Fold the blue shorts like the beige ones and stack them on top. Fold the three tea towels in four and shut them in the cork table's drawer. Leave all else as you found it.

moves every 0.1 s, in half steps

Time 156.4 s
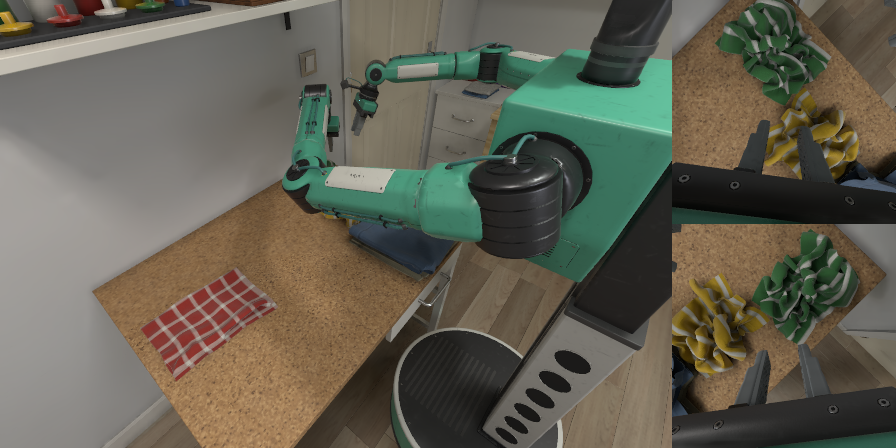C541 R511640539467594492478500597030e622581527 L485640509504594534599500489030e483600396

R510492540502498501500 L528492557
R507494522 L518494534
L506496510
R497496495
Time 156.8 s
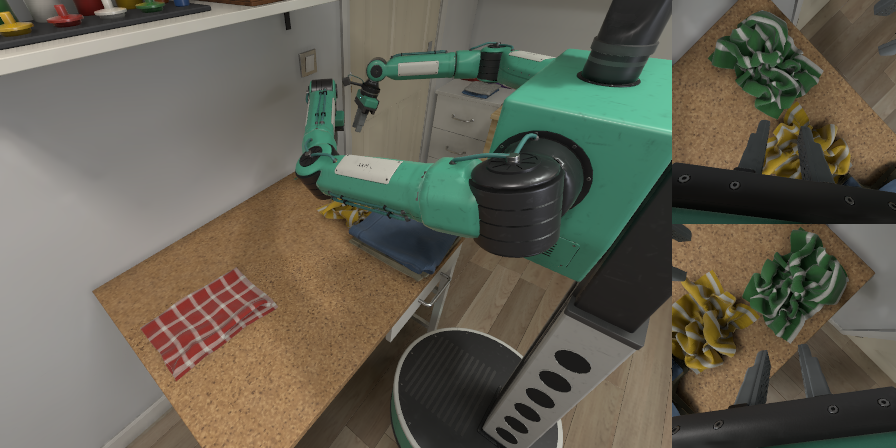C541 R512640544467594492477500597030e622581527 L488640516503594534599501489030e489598404

hold
L501498496501502498500
R502498499
R502502499 L501500496
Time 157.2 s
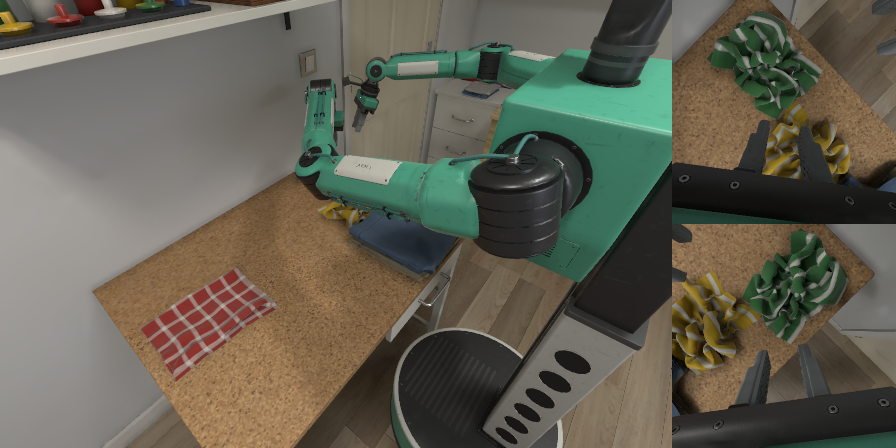C541 R512639543467594492477500597030e622581527 L488640516504594534599500488030e489598404

R501510496e492514498 L501510496e503510505
R499524496e492530498 L499524496e503526505
R501538496e492544498 L499538496e505540505
R501548498e492548498 L499548498e505544503
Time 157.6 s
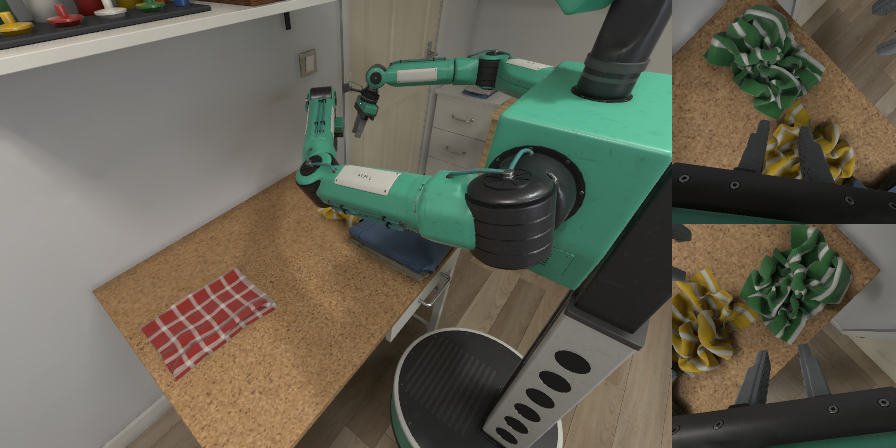C541 R512645543467594492477500597030e622586527 L488645515504594534599500488030e489603404

R501554498e492552498 L501554498e507548504
R501546496e492550498 L501546496e505546503
R501542496e492548498 L501542496e505544503
R501538498e492546498 L501540496e505542505
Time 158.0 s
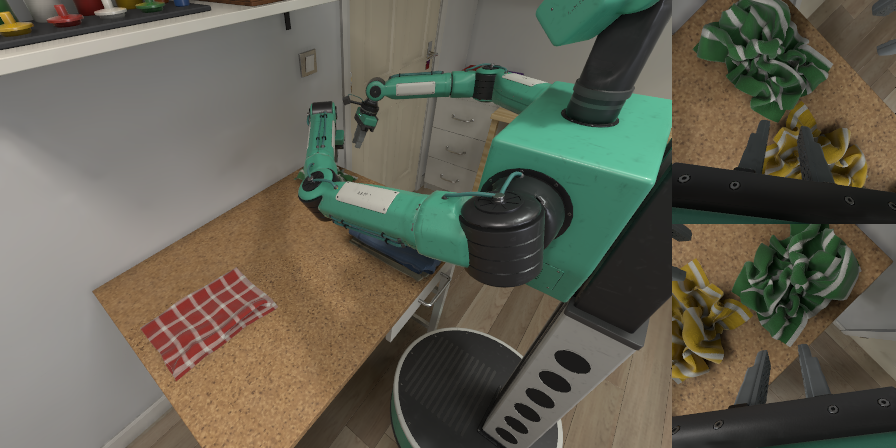C541 R512656543467594492477500597030e622596527 L488656516504594534599500488030e489613404

R501540498e492548498 L501542496e505544505
R501542498e492548498 L501544496e505544505
R501542496e492546498 L501540496e505542505
R501538496e492544498 L501538496e505542505
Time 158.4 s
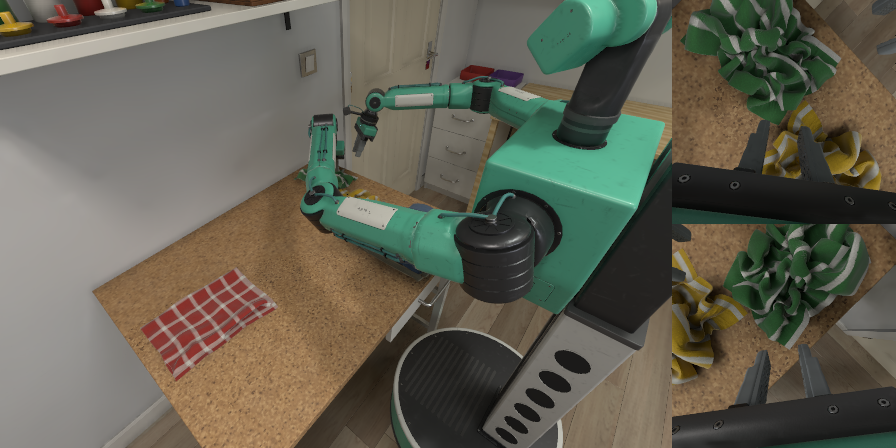C541 R512667543467594492477500597030e622606527 L488667515504594534599500488030e489623404

R501534496e492544498 L501536496e505540505
R501528498e492538498 L501528498e503534505
R501514498e492524498 L501512498e503520505
hold
